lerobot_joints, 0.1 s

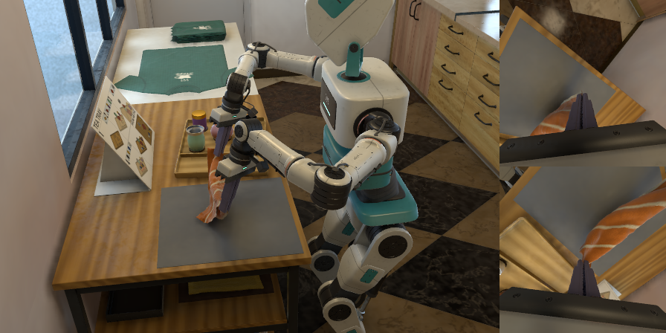R joints 97 29 -89 105 -100 88 -55, 498 -88 973, 29 1 -96, 72 65 23, 2. L joints 95 54 -86 113 -99 87 15, 494 234 975, 30 0 -95, 66 72 21, 2. Torso joints 346. Base. Camera 504 1440 1872, -6 -84 -53, -100 9 -3
{"right_j1.pos": 96.7, "right_j2.pos": 29.3, "right_j3.pos": -88.9, "right_j4.pos": 104.6, "right_j5.pos": -99.7, "right_j6.pos": 87.9, "right_j7.pos": -55.4, "right_grip.pos": 2, "left_j1.pos": 94.9, "left_j2.pos": 54.0, "left_j3.pos": -86.2, "left_j4.pos": 113.1, "left_j5.pos": -99.5, "left_j6.pos": 87.1, "left_j7.pos": 15.4, "left_grip.pos": 2, "t1.pos": 345.8, "forward.pos": 0.0, "left.pos": 0.0, "turn_left.pos": 0.0}

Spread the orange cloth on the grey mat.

{"right_j1.pos": 94.6, "right_j2.pos": 30.7, "right_j3.pos": -91.0, "right_j4.pos": 110.8, "right_j5.pos": -99.0, "right_j6.pos": 87.1, "right_j7.pos": -50.8, "right_grip.pos": 2, "left_j1.pos": 92.0, "left_j2.pos": 57.0, "left_j3.pos": -87.6, "left_j4.pos": 119.4, "left_j5.pos": -99.5, "left_j6.pos": 86.6, "left_j7.pos": 18.8, "left_grip.pos": 2, "t1.pos": 345.0, "forward.pos": -0.2, "left.pos": 0.0, "turn_left.pos": 0.0}
